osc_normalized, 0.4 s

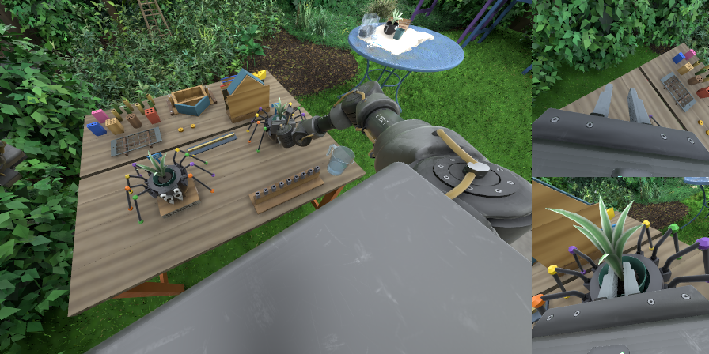R 706 -473 112, 85 -41 -34, -43 -90 -1, 12. L 618 385 367, 53 49 -69, 68 -73 0, 28. Base. Camera 110 -36 717, 46 -28 -84, -51 -86 0

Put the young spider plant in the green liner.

[0.000, 0.000, 0.000, 0.000, 0.000, 0.000, 0.45, 0.000, 0.000, 0.000, 0.000, 0.000, 0.000, 0.49, 0.000, 0.000, 0.000]
